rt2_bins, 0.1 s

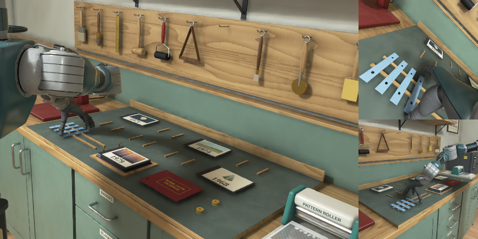R 649 37 43, 2 -2 -100, 83 -55 3, 96, tips 15 -11 123, 24 127 113, 4 127 121, -15 127 113, -28 76 109. Base. Camera -818 -535 612, 95 8 -31, 11 -99 6

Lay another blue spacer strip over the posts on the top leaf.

0 128 128 126 128 128 128 0 128 128 128 128 128 128 128 128 128 128 128 128 128 128 128 128 128 128
